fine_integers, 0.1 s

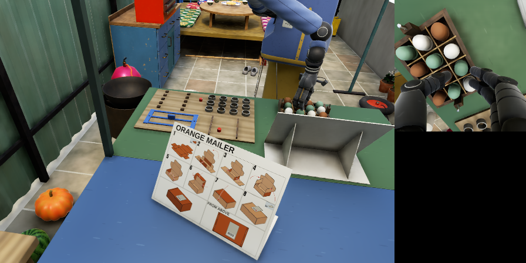R 643 161 930, -3 3 -100, 94 -33 -4, 40, tips 0 -31 176, 15 30 178, -15 31 178. Base. Camera 1977 146 1604, -75 -32 -59, -42 91 3
64333,16111,92991,-25274,-17953,197,3957,0,-3142,17629,1517,3036,17799,-1517,3093,17835,0,0,0

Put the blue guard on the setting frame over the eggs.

64299,16109,92982,-25288,-17953,202,3923,0,-3176,17627,1517,3050,17793,-1517,3079,17842,0,-1,1
